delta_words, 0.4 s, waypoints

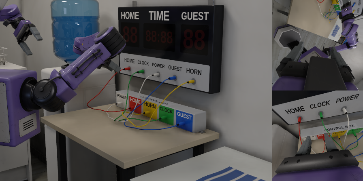R -106 269 1733, 64 57 51, 62 0 -79, 46. L -483 155 1715, 57 71 -41, 60 -70 -38, 94. Camera 1305, 0 21 98, 100 0 0

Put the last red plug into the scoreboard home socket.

R left 8 up 1 near 81 tipaway 1 cw 1 tipright 2 L right 0 tipaway 0
